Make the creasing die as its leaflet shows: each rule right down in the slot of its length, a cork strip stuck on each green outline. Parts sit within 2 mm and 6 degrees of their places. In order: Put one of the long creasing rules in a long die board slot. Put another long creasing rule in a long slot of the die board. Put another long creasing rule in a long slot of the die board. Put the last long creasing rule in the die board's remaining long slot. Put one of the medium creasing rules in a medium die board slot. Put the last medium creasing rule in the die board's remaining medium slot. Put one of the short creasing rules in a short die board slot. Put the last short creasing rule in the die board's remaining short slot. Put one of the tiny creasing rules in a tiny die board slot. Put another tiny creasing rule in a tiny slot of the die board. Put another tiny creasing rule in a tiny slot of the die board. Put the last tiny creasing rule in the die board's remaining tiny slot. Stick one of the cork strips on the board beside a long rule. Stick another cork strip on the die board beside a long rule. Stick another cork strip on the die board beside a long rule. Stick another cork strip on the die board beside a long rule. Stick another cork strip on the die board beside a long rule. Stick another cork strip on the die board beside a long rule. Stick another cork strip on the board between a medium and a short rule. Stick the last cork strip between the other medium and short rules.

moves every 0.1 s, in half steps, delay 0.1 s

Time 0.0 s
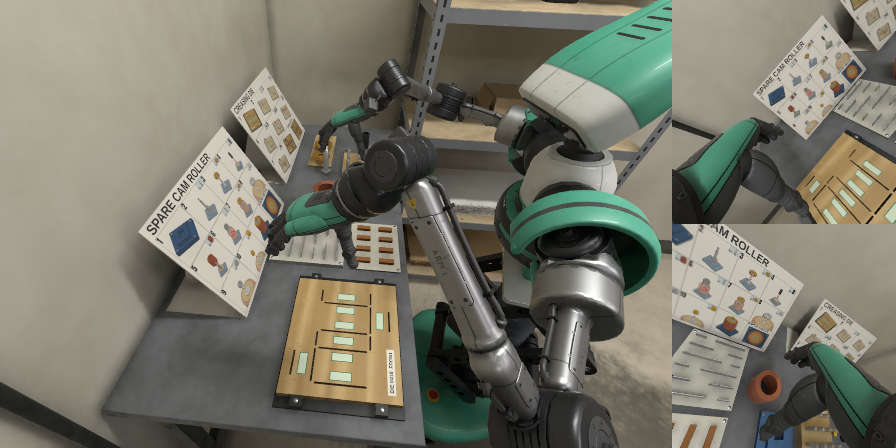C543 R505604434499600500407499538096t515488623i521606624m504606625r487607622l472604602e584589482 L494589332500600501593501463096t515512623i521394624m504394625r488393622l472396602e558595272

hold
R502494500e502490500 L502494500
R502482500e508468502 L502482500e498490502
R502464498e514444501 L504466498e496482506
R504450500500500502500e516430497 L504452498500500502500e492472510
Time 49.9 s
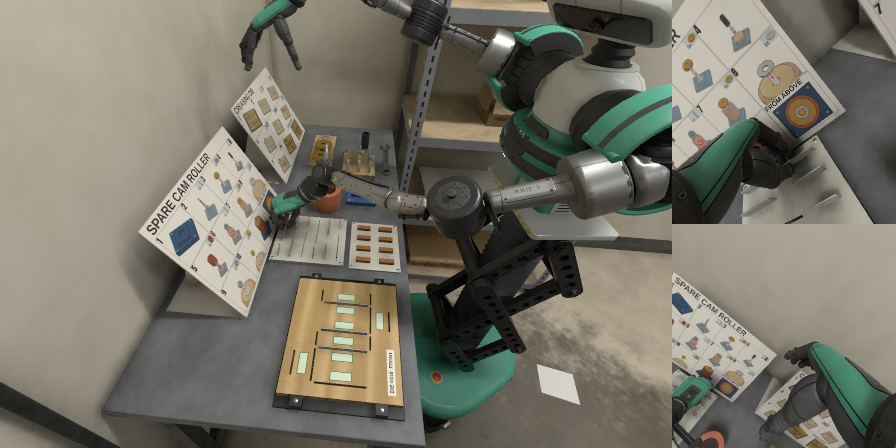C543 R463556447503600499400503501096t515488623i521606624m504606625r487607622l472604602e556539484 L465655417490600498599509492001t515463625i524447626m506447626r490460565l479461560e557591361

Lt500495498i499501499m500502498
Lt501489496i499504498m499504497r500499498l500499498
Lt502483493i498507497m499507496r500500497l501500497
Li498508497m499508496l501500497
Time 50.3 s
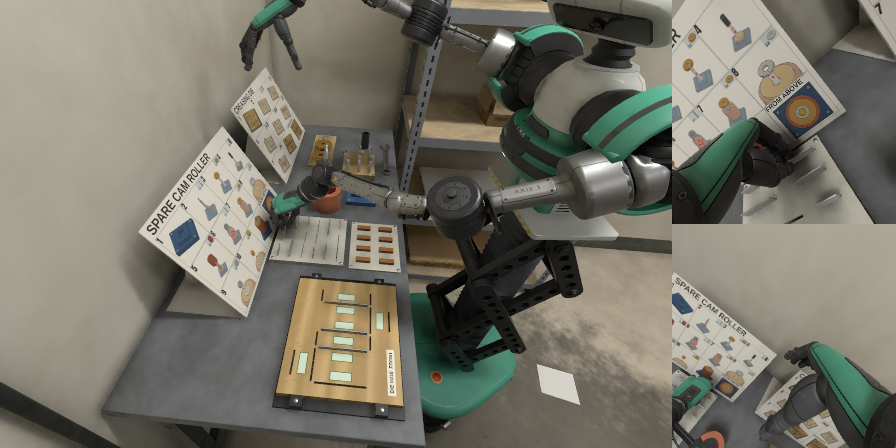C543 R463556447503600499400503501096t515488623i521606624m504606625r487607622l472604602e556538484 L465655417490600498599509492000t515460624i524447625m506448625r490460564l479461558e557591361

Lt502484494m500509496r500500497l501499497
Lr500500497l501500498
L502496501r500500497l500500498
L502492501r500500497l500500498
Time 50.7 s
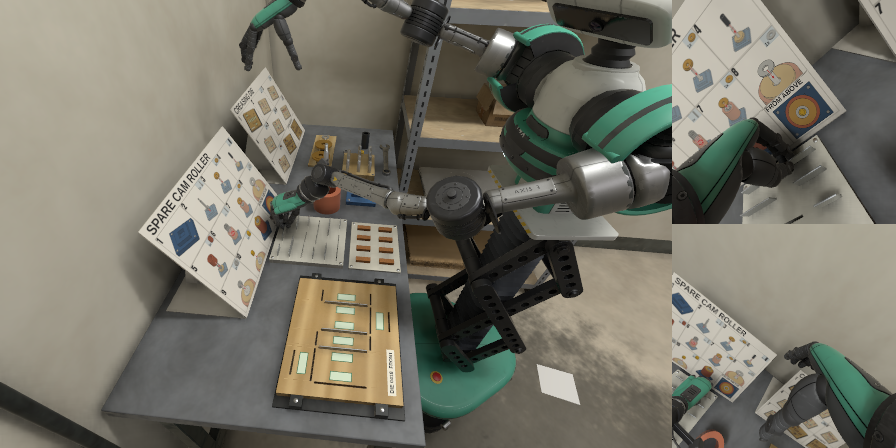C543 R463556447503600499400503501096t515488623i521606624m504606625r487607622l472604602e556538484 L465655417490600498599509492000t515460624i523448625m507448625r491460561l480460555e557591361

L500490500
L500484500r499499498l500499498
L501480498
L505468493e491490473
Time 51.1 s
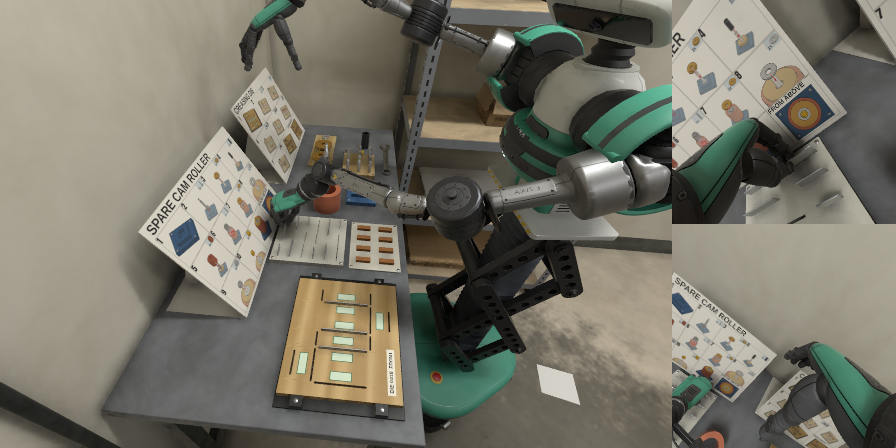C543 R463556447503600499400503501096t515488623i521606624m504606625r487607622l472604602e556538484 L465653417490600498599509492000t515460624i523448625m507448625r490459558l479460553e557591360

L513456484500502500500r500499499l500499499e491488451
L525452464500506500500
L540462441500514500500
L551480423500524500500r500499499
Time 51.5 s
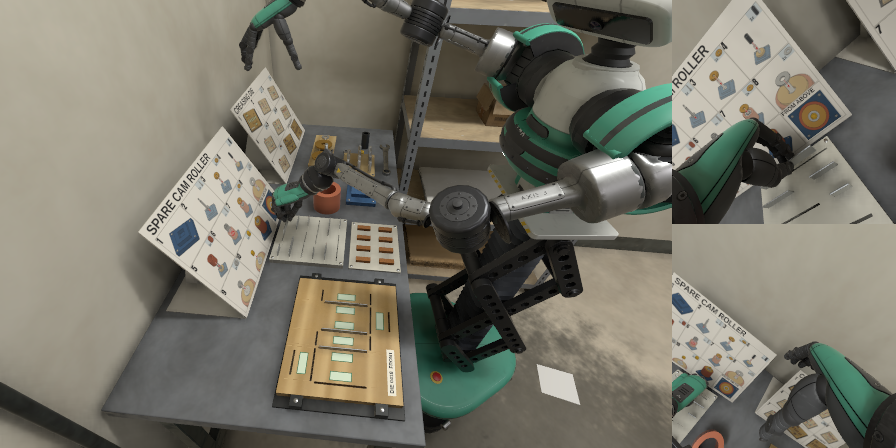C543 R463556447503600499400503501096t515488623i521606624m504606625r487607622l472604602e556538484 L469644413490599498599510489000t515460624i523448625m507448625r490459557l478459552e556589350

L555492418501532498500
L554500422501538498500
L553500424498540499500
L551500423498540499500e542480398
